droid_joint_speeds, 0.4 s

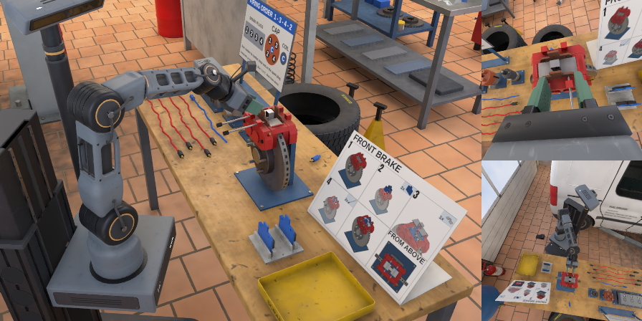R joints -53 -1 107 -40 31 -128, 412 361 343, 70 38 -61, 47 -88 -1, 42. Torso joints 404. Base. Camera 477 -884 1034, -7 81 -58, 100 8 -1

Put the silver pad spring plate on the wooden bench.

[0.09, 0.52, -0.69, 0.48, 0.20, -0.52, 0.55, 0.000, 0.000, 0.000, 0.000]
